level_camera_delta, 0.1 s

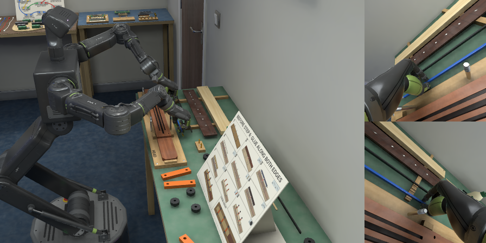R -6 890 1525, 0 100 0, 98 0 20, 0, tips 15 40 124, 17 55 126, 6 44 69, -10 40 61, -21 39 55. L -62 889 1807, 0 100 0, -98 0 -19, 0, tips 15 -39 124, 16 -54 125, 6 -44 70, -10 -40 62, -21 -39 56. Base. Camera 916, 0 48 87, 100 0 0

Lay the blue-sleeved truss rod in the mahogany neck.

R500500500500500500500t502521491i503478490m500500498r500500498l500500498 L500500500t502481492i504520490m500500498r500500498l500500499 B500500500
